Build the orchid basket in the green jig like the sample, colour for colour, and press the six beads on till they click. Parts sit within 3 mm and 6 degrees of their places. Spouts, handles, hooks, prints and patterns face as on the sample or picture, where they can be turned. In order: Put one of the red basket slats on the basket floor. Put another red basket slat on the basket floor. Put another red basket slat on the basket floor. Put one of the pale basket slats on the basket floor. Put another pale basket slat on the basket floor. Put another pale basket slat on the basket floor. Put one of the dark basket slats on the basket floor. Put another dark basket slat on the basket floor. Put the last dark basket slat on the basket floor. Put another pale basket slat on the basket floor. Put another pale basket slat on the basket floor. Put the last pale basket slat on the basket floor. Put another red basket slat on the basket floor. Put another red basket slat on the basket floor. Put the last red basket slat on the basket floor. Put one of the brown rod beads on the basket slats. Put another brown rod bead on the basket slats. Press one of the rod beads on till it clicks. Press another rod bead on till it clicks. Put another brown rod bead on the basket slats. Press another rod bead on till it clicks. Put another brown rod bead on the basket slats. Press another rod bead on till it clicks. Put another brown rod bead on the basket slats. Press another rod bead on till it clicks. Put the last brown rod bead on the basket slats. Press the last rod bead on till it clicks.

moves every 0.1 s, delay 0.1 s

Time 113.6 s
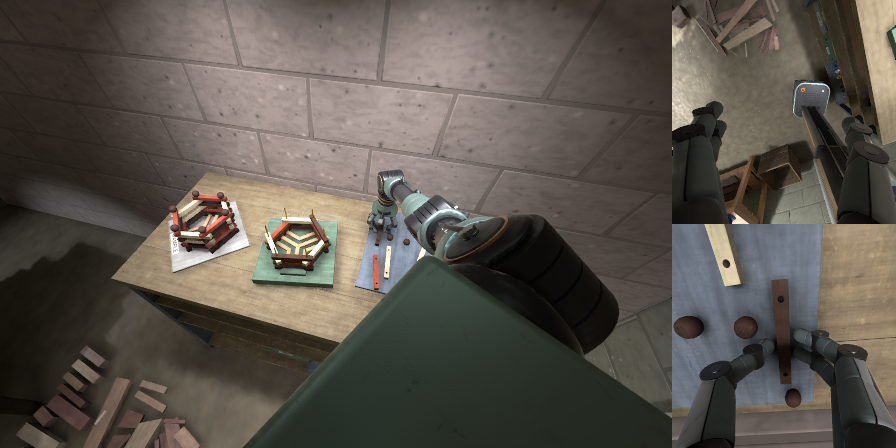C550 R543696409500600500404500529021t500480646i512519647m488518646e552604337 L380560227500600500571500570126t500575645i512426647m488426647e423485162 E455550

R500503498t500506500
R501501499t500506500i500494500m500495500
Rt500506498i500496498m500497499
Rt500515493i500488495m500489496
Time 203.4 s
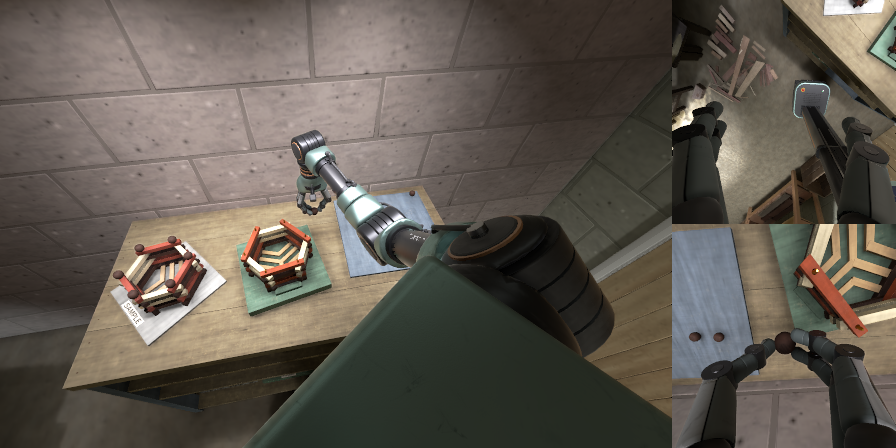C550 R476657398500600500401500484016t500483645i512516646m488515646e521606333 L381560227500600500571500570126t500575645i512426647m488426647e423485162 E455550

R453500496
R464503496
R474504496t500506498
R484503497
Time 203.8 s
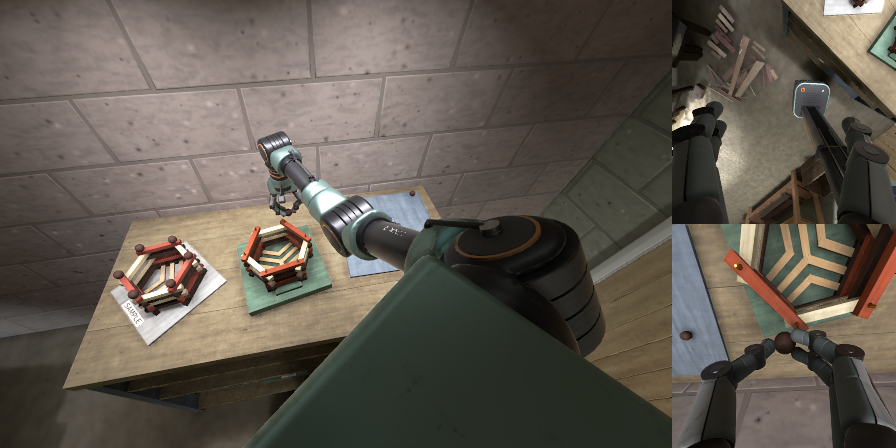C550 R460658397501600500401501484016t500482645i512515646m488515646e509600333 L381560227500600500571500570126t500575645i512426647m488426647e424485161 E455550

R492501498
R498500499
R500499499
hold
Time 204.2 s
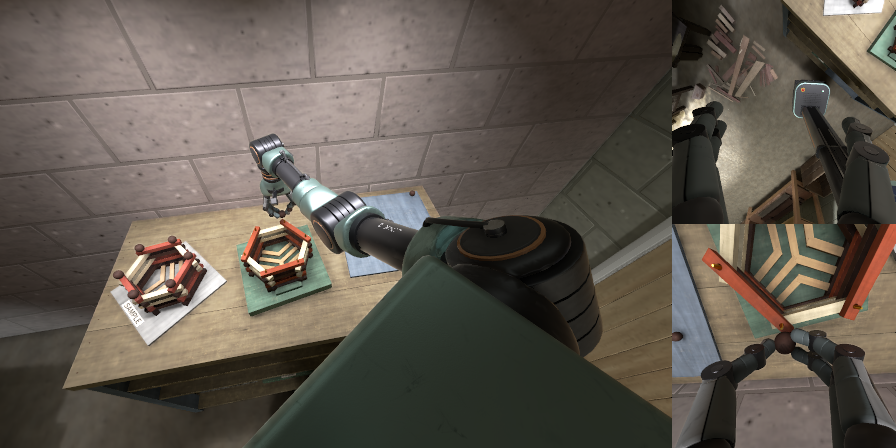C550 R456659397500600500401500484016t500482645i512516646m488515646e504597333 L381560227500600500571500570126t500575645i512426647m488426647e423485161 E455550

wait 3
R502499499
R503499499
hold
hold
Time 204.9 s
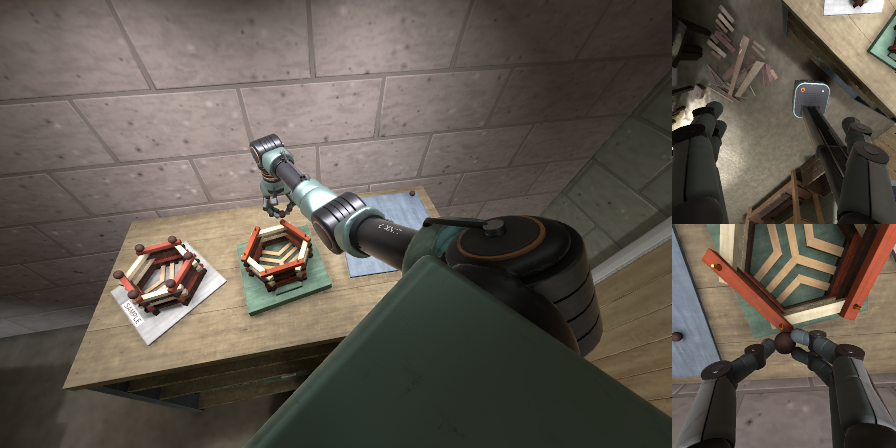C550 R456659397500600500401500484016t500482645i512516646m488515646e504597333 L381560227500600500571500570126t500575645i512426647m488426647e423485161 E455550

hold
R502499497
R503499494
R504501493
R503501493
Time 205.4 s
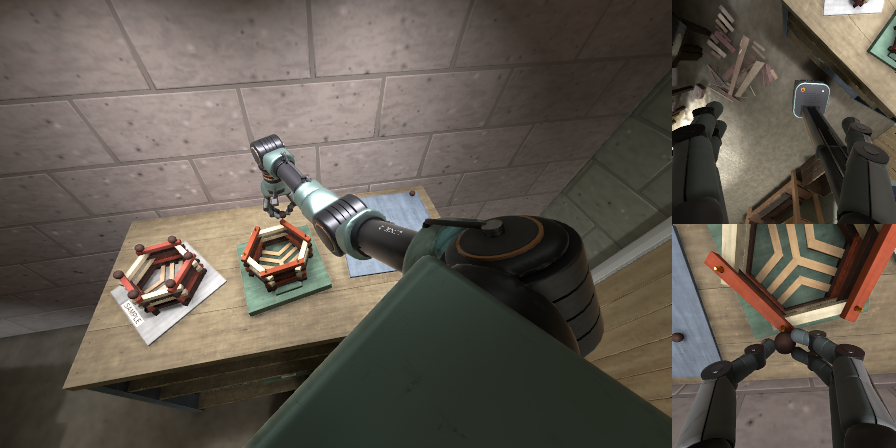C550 R457659395500600500401500484016t500482645i512516646m488515646e506600331 L381560227500600500571500570126t500575645i512426647m488426647e424485161 E455550

R502501495
R501502497
R501502499
R501503500
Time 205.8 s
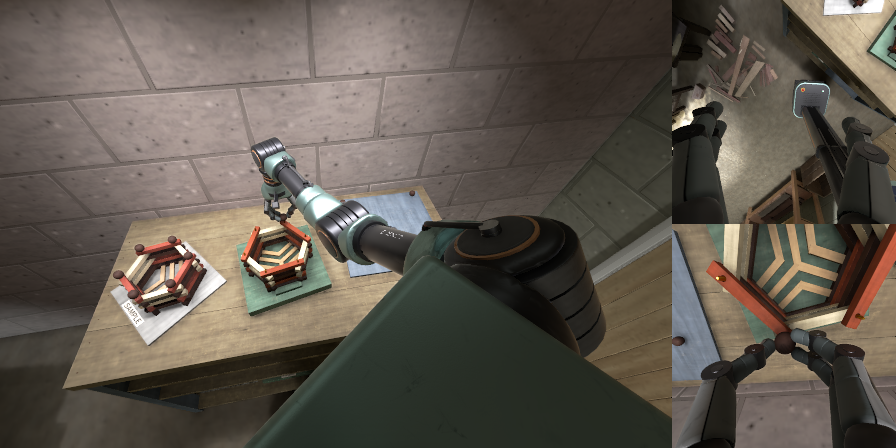C550 R457660394500600500401500484016t500482645i512516646m488515646e506601331 L381560227500600500571500570126t500575645i512426647m488426647e423485161 E455550

R501503500
R502503499t500507498i500494499m500496499
R502503499t500508497i500493498
Rt500509497m500495498
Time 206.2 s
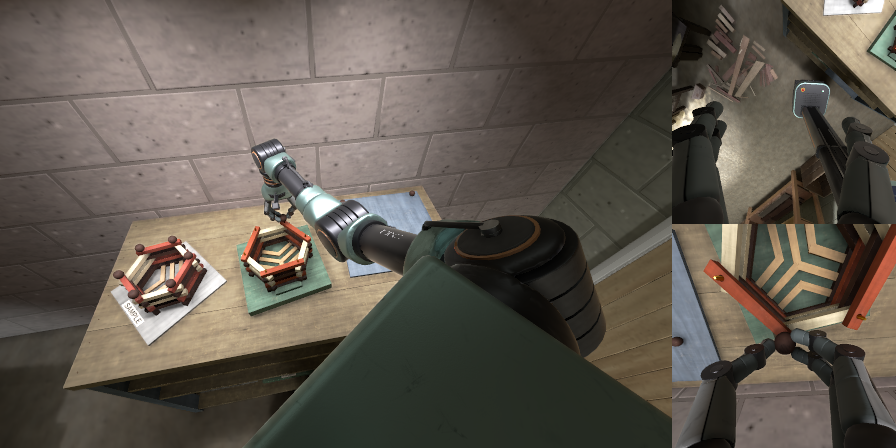C550 R457660394500600501401500484016t500483645i512516646m488515646e506601331 L381560227500600500571500570126t500575645i512426647m488426647e423485162 E455550

Rt500508497
hold
hold
R502499499
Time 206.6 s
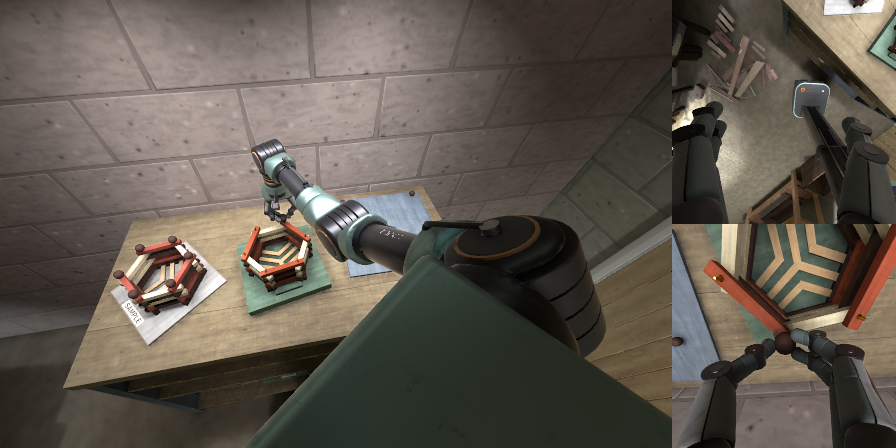C550 R457661394500600500401500484015t500483645i512515646m488515646e506601331 L380560227500600500571500570126t500575645i512426647m488426647e423485162 E455550

R501496500
R500495504
R499494506t500506498i500494498m500497499
R500496505
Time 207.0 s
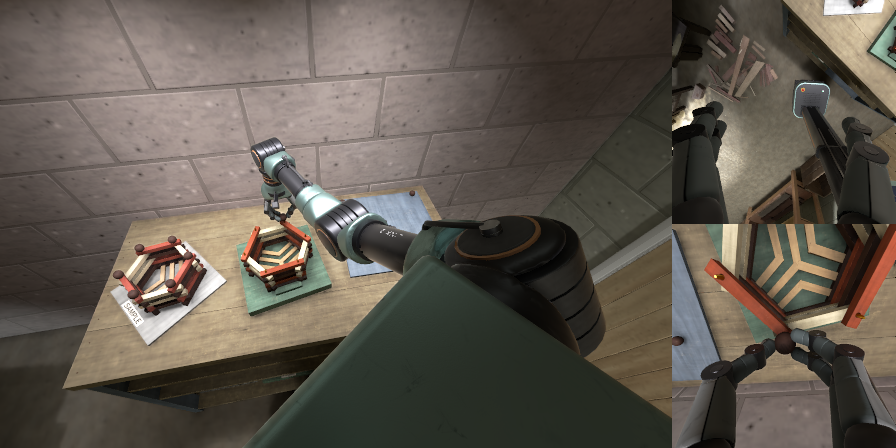C550 R457659395500600500401500484015t500483645i512515646m488515646e505599332 L381560227500600500571500571126t500575645i512426647m488426647e423485161 E455550

R500497504
hold
hold
hold
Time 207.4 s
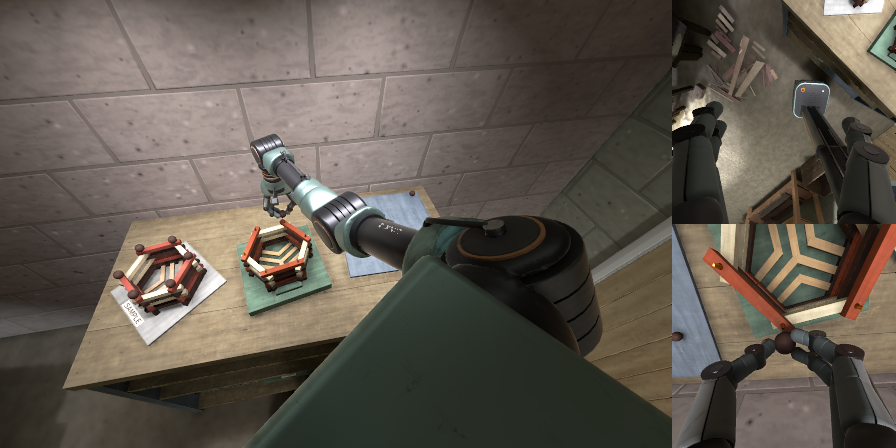C550 R457659397500600500401500484016t500483645i512515646m488515646e504597333 L381560227500600500571500570126t500575645i512426647m488426647e424485161 E455550

R502499497
R502500493
R502501492
R503501493
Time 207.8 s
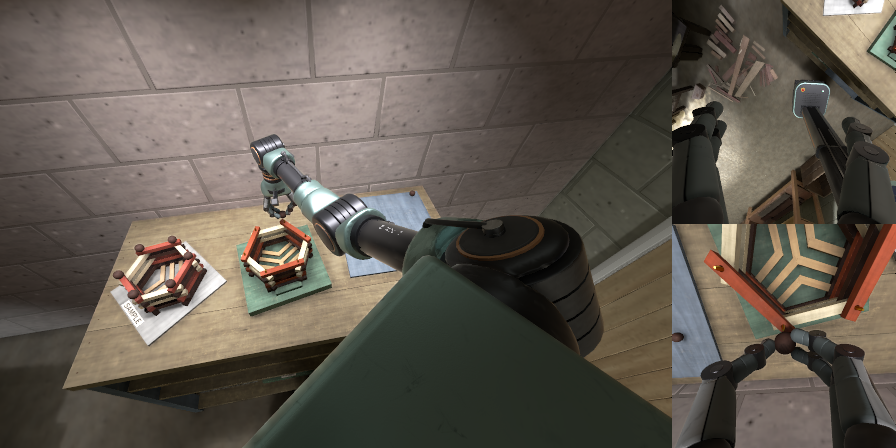C550 R457659395500600500401500484016t500483645i512515646m488515646e505600331 L381560227500600500571500570126t500575645i512426647m488426647e423485161 E455550

R502501495
R502502497
R501502499
R501502500
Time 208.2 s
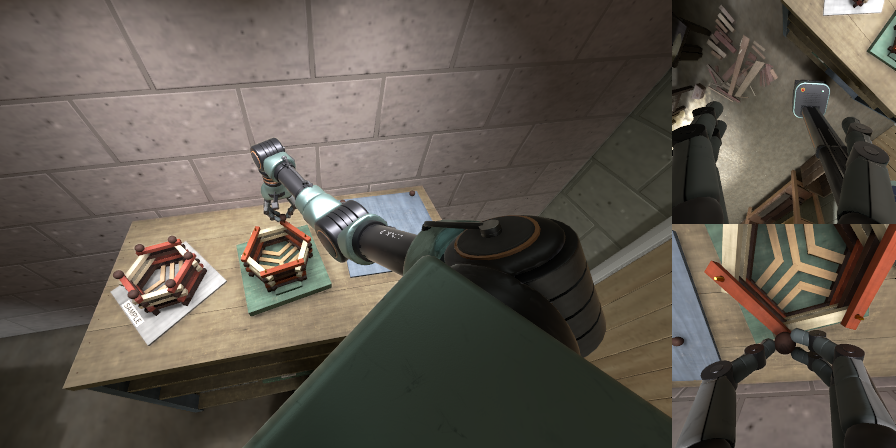C550 R457660394500600500401500484016t500483645i512515646m488515646e506601331 L381560227500600500571500570126t500575645i512426647m488426647e423485162 E455550

R501502500
R501503499t500507497m500496499
Rt500508497i500493498
Rt500510497i500492498m500495499
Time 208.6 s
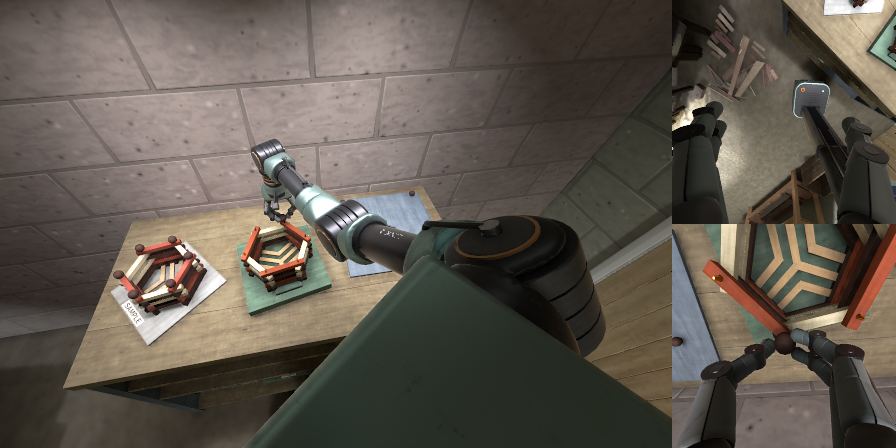C550 R457661394500600500401500484016t500483645i512515646m488515646e506601331 L381560227500600500571500570126t500575645i512426647m488426647e423485162 E455550

Rt500510496i500491497m500494498
Rm500493498
Rm500494498
R502499499t500509497
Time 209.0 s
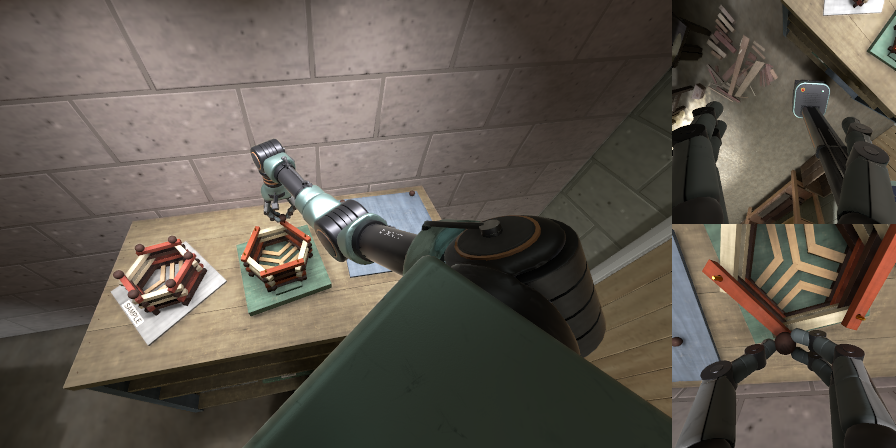C550 R457661394500600500401500484015t500483644i512516646m488515646e505601331 L380560227500600500571500570126t500575645i512426647m488426647e423485162 E455550

R502496500
R501495504t500508497i500492497m500495498
R499494507t500506498i500493498m500496499
R500496506
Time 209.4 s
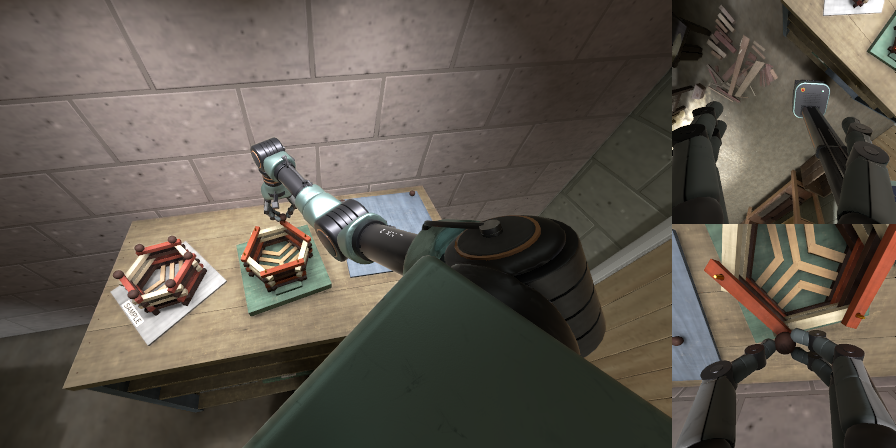C550 R457660395500600500401500484015t500483645i512515646m488515646e506600331 L381560227500600500571500571126t500575645i512426647m488426647e423485161 E455550

R500497504m500497499
hold
R501499500
Rt500506498i500494498
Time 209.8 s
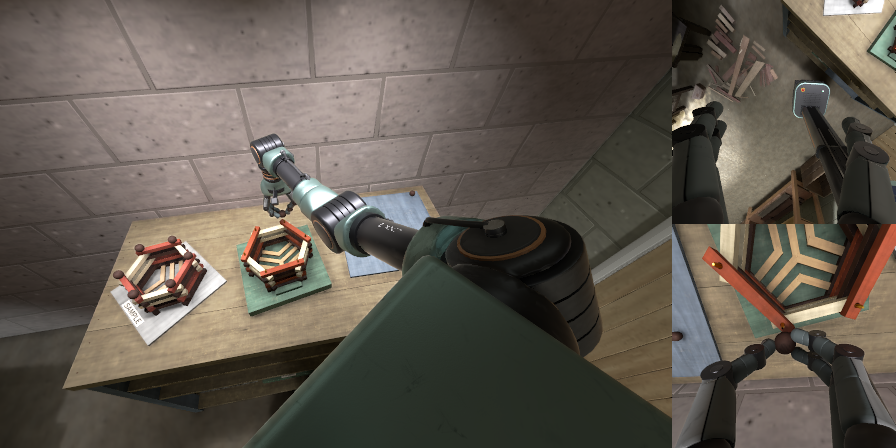C550 R456659397500600500401500484016t500483645i512516647m488515646e504597333 L381560227500600500571500570126t500575645i512426647m488426647e424485161 E455550

hold
hold
R503499496
R504499493
R504500492
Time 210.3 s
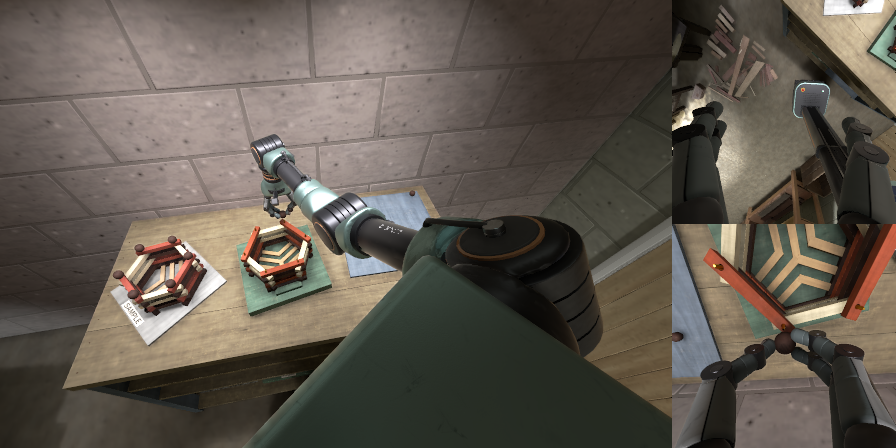C550 R457659396500600500401500484016t500483645i512516647m488515646e505599332 L381560227500600500571500570126t500575645i512426647m488426647e424485161 E455550

R503501493
R502502495
R502502497
R501502499
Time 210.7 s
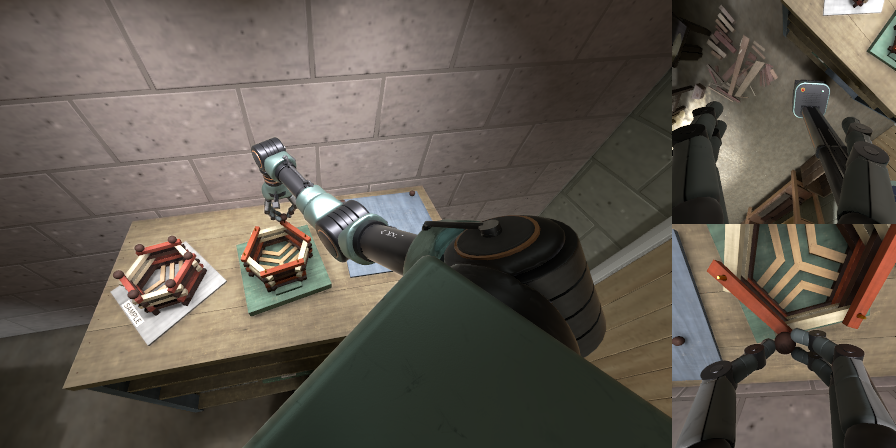C550 R458660394500600500401500484016t500483645i512516647m488515646e506601331 L381560227500600500571500570126t500575645i512426647m488426647e423485161 E455550

R501502500
R501502499
R501501499
R502501499
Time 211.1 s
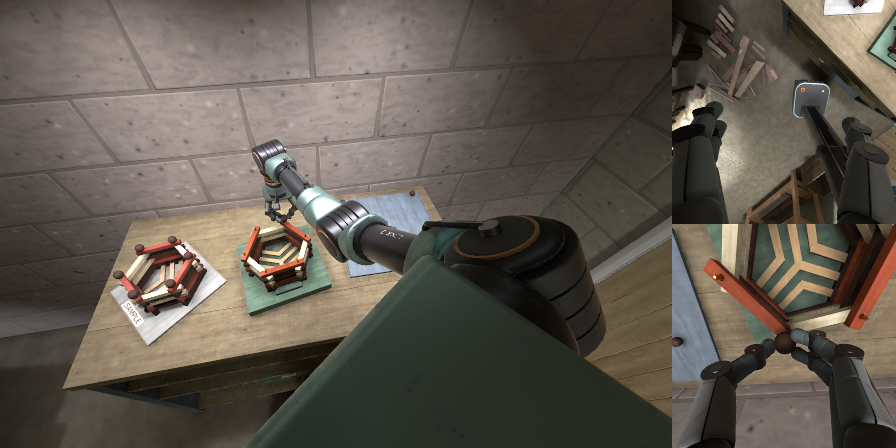C550 R458661394500600500401500484016t500483645i512516647m488515646e506601331 L381560227500600500571500570126t500575645i512426647m488426647e423485161 E455550

hold
hold
R501499499t500503500
Rt500501500m500499500
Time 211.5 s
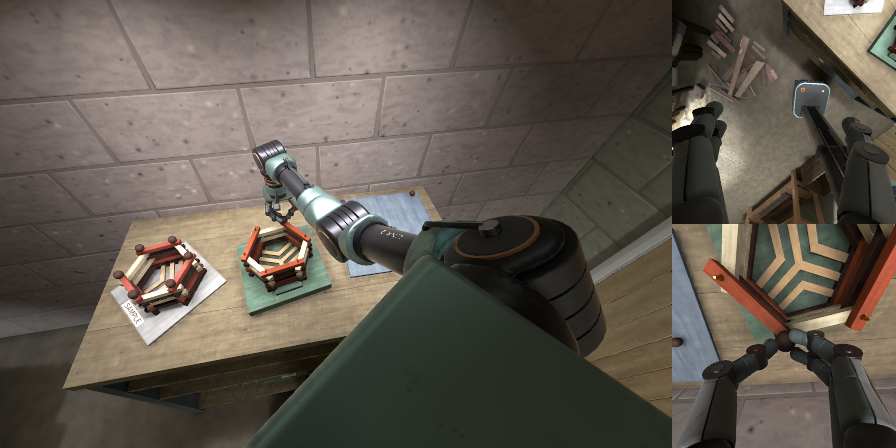C550 R458661394500600500401500484011t500485644i512514646m488514645e506601331 L381560227500600500571500570126t500575645i512426647m488426647e423485162 E455550

hold
Ri500497499
R501500499t500501500i500498499m500500501
Rt500500501
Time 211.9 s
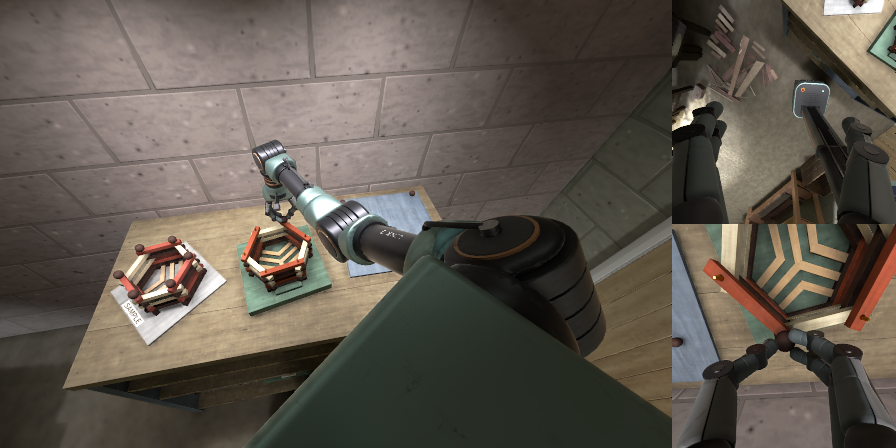C550 R458661394500600500401500484012t500485645i512513646m488514645e506601331 L381560227500600500571500570126t500575645i512426647m488426647e423485162 E455550

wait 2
Ri500499500m500501500
R501502499t500504498i500497499m500498499
R501504499t500505498m500497499
R501507499t500506497i500495499m500495498
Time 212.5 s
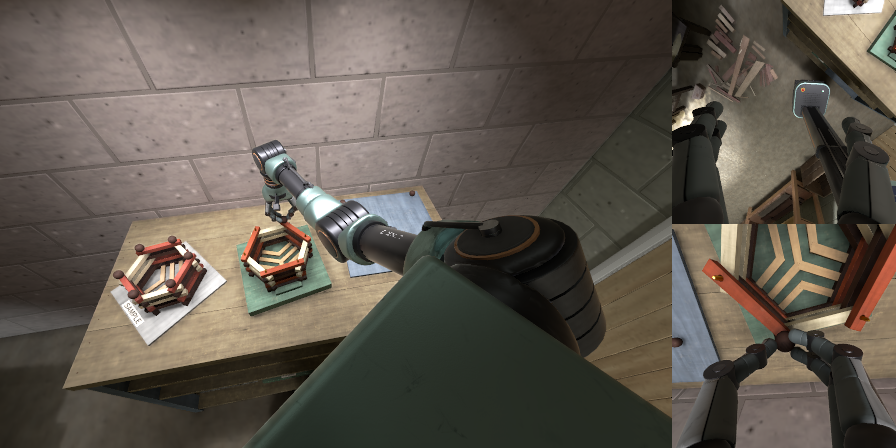C550 R458662394500600500401500484013t500484646i512513646m488515646e506601331 L381560227500600500571500570126t500575645i512426647m488426647e423485162 E455550

R501512499t500507498i500494499
R501515499t500507498m500495499
R502517499t500509497i500493498m500495499
R502520499t500510496
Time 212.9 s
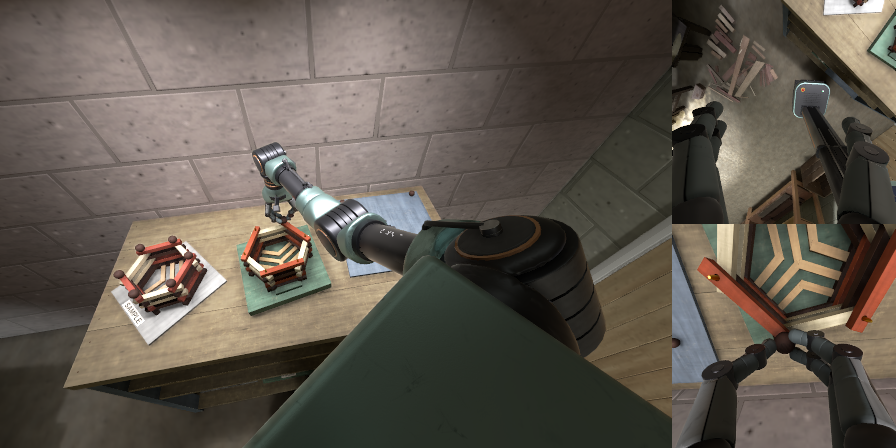C550 R457663396500600501401500484013t500483645i512513646m488513645e505600333 L380560227500600500571500570126t500575645i512426647m488426647e423485163 E455550

R502521499t500512496i500492498m500494499
R502515499t500514495i500490497m500491497
Ri500491497m500493499
R504510498t500517494i500491497
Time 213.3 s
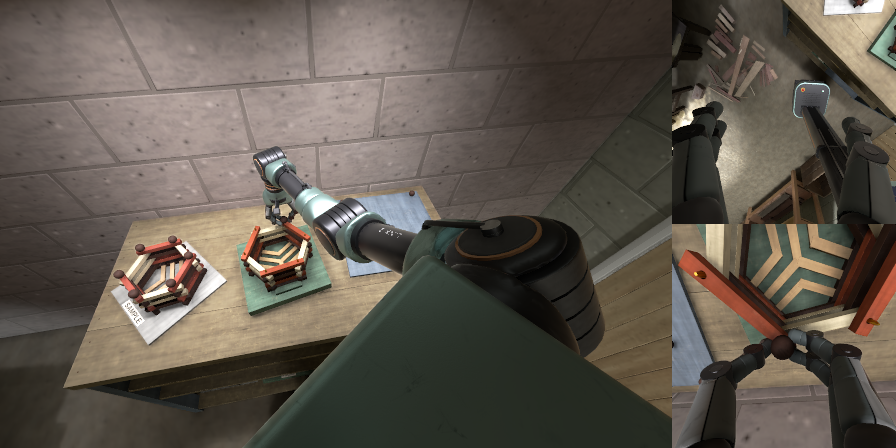C550 R456666395499600501401499484014t500481646i512513646m488511643e505600332 L380560228500600500571500571126t500575645i512426647m488426647e423485163 E455550

Ri500490496m500494500
Rt500518493
R504508498t500519493i500489496m500493500
R504505498
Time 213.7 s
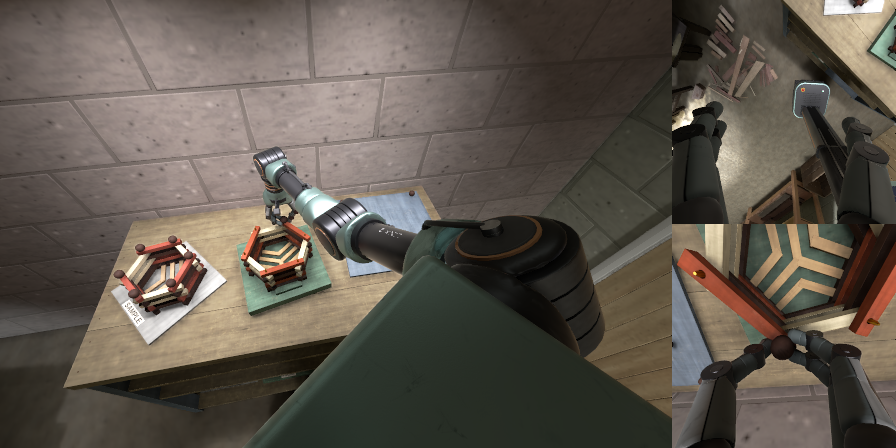C550 R456666396499600501401499484013t500481646i512512646m488511643e505600332 L380560227500600500571500570126t500575645i512426647m488426647e423485163 E455550

R504501498t500520491i500487495m500491498
R504499498
R503497498t500521490i500485493m500489497
R503497498
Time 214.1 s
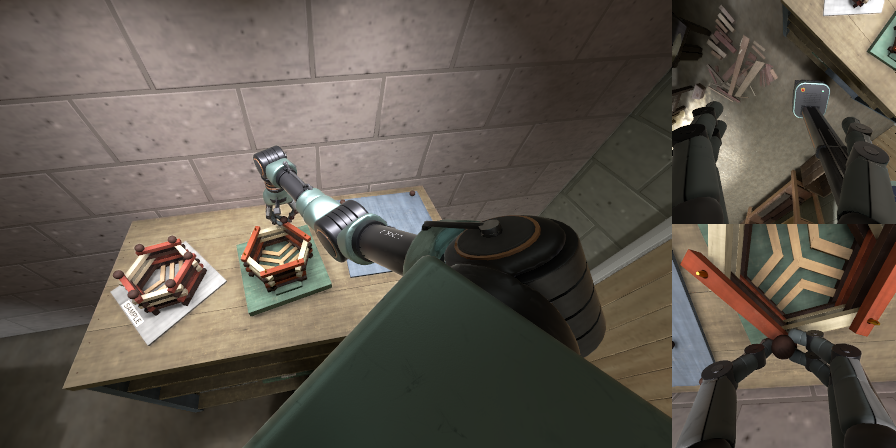C550 R457666394500600500401500484013t500482646i512513646m488511644e506601330 L380560227500600500571500571126t500575645i512426647m488426647e424485162 E455550

Rt500521491i500485494
Rt500522490i500484493m500488496
Rt500523490i500483493
Rt500522490i500484493
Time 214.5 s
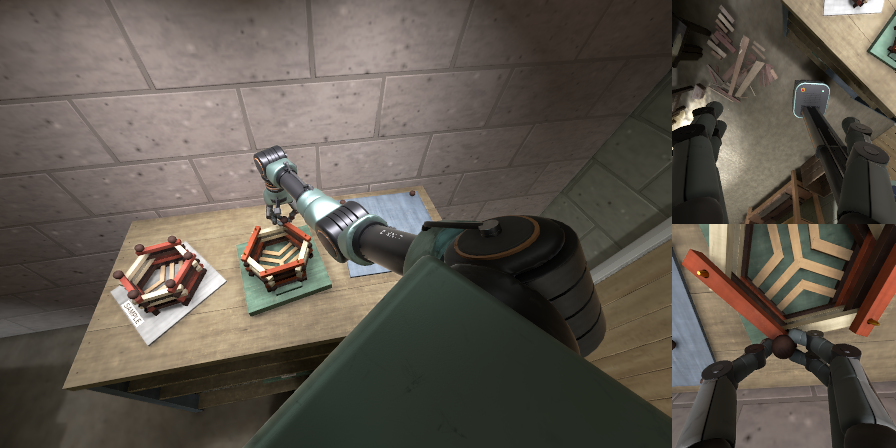C550 R457665394500600500401500484013t500482646i512513646m488511644e506601330 L381560227500600500571500570126t500575645i512426647m488426647e424485161 E455550

hold
Rt500511496i500492497m500494499
R502500498t500500499i500499500m500499500
Rt500498500i500501500m500501500
Rt500498500i500503500m500503500
R502498498t500497499i500504499m500504500
R502493498t500494499i500509499m500509501
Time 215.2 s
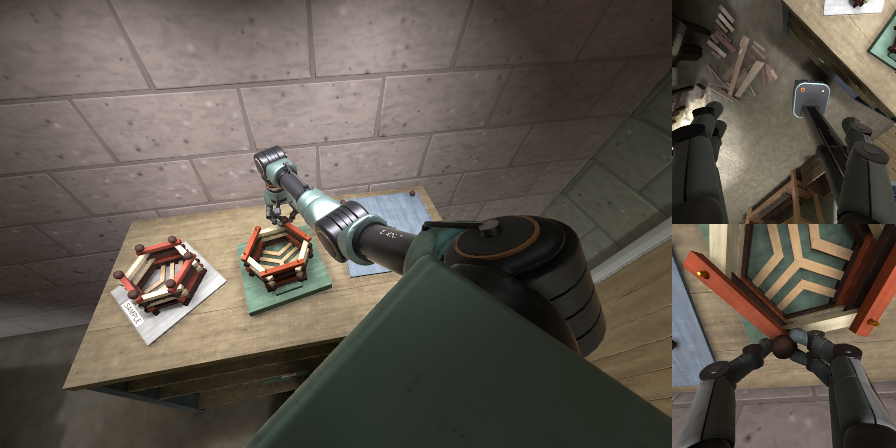C550 R458666394500600500401500484018t500479646i512515647m488513644e506601330 L381560227500600500571500570126t500575645i512426647m488426647e424485161 E455550

R502486499m500511502
R502479500t500497500i500506500m500511502
R504478499m500504501
R509481499500499500500t500501500m500501501
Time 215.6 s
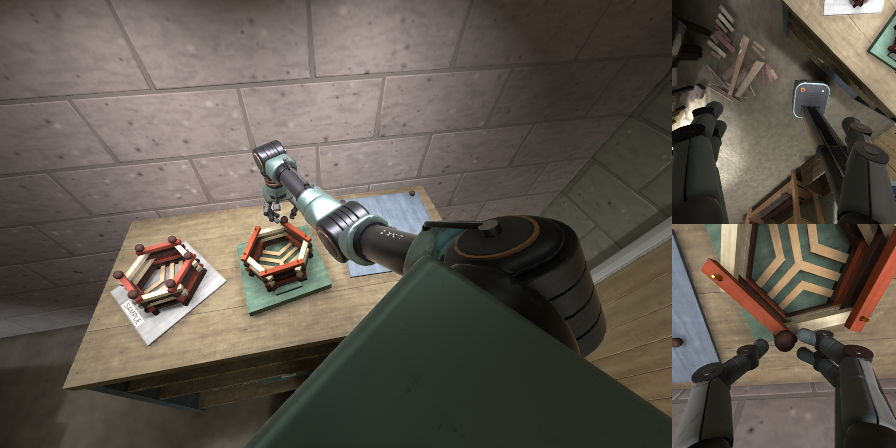C550 R458659394500600500401500484033t500474645i512523646m488525646e507602331 L381560227500600500571500570126t500575645i512426647m488426647e423485161 E455550

R517487500500498500500
R527494501501497500500
R538500502501495501500
R549505503501494501500
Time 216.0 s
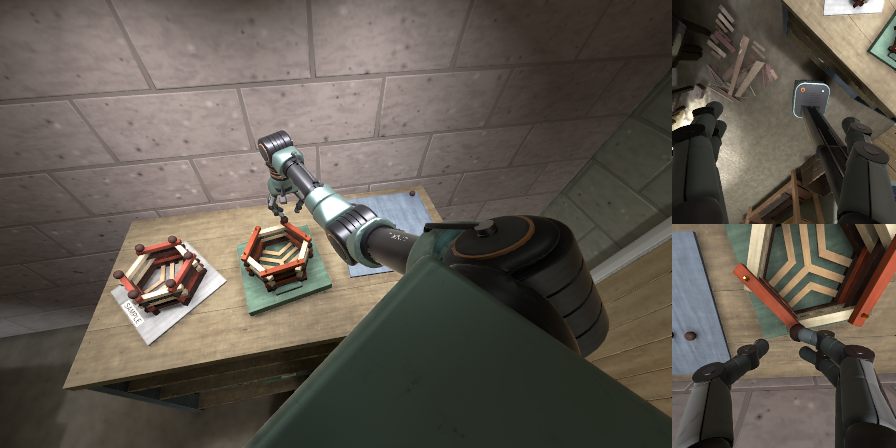C550 R467655395500600501402500481032t500475645i512524646m488525647e517607330 L381560227500600500571500570126t500575645i512426647m488426647e424485161 E455550

R556509504501494500500
R558512504502493500500
R560513504502493501500
R561513503501493501500
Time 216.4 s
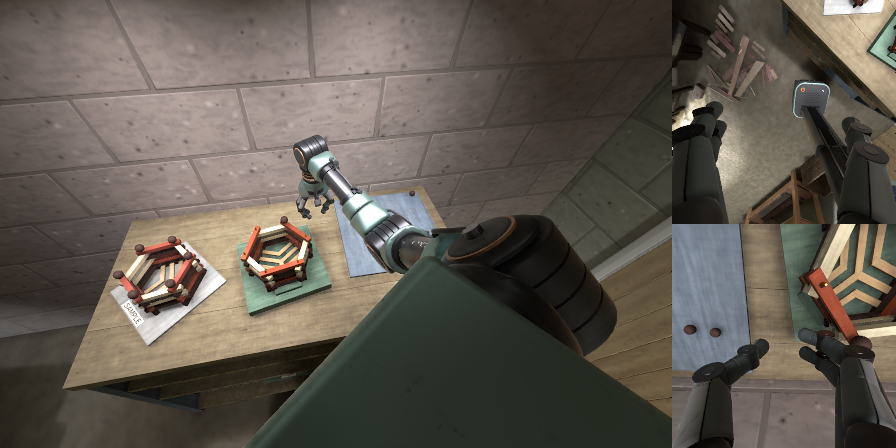C550 R487659396499600504404500472032t500475645i512524646m488524647e534612330 L381560227500600500571500570126t500575645i512426647m488426647e423485161 E455550

R561514503501493501500
R560514503502493501500
R560514503502493501500
R560514503502492501500
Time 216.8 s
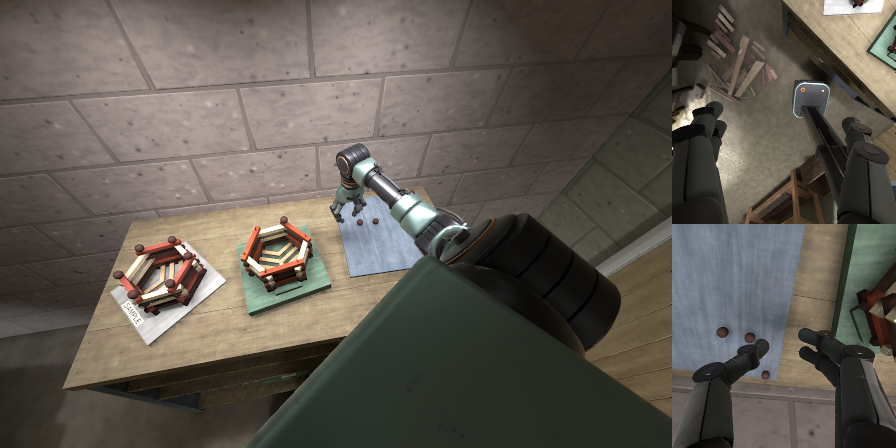C550 R517666398497600506408500460032t500475645i512524646m488524647e567606329 L380560227500600500571500571126t500575645i512426647m488426647e423485162 E455550

R558514503502493501500
R560515503502493500500
R558515503502493501500
R558515503501493501500
